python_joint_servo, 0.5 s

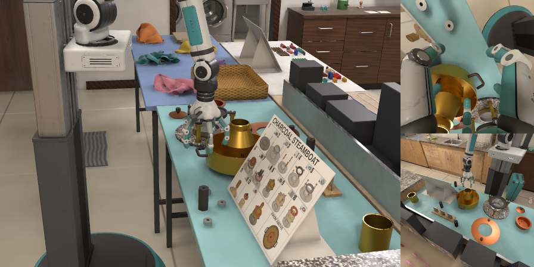R joints 26 43 121 1 16 -129, 433 -183 146, 0 1 -100, -19 98 1, 127, tips 0 -76 147, 65 -21 147, 41 56 147, -40 55 147, -65 -21 147. Torso joints 860. Base. Camera 325 -1762 847, 5 92 -39, 100 -5 2
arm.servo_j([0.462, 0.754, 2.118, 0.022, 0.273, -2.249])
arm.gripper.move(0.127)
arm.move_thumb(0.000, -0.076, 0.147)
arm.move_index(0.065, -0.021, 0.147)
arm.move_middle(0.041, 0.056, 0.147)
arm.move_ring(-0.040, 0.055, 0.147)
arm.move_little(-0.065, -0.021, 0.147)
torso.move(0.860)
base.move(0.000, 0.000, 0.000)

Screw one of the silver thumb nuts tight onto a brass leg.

arm.servo_j([0.661, 1.016, 1.825, 0.005, 0.300, -2.510])
arm.gripper.move(0.089)
arm.move_thumb(0.000, -0.059, 0.147)
arm.move_index(0.044, -0.014, 0.147)
arm.move_middle(0.028, 0.039, 0.147)
arm.move_ring(-0.027, 0.037, 0.147)
arm.move_little(-0.044, -0.014, 0.147)
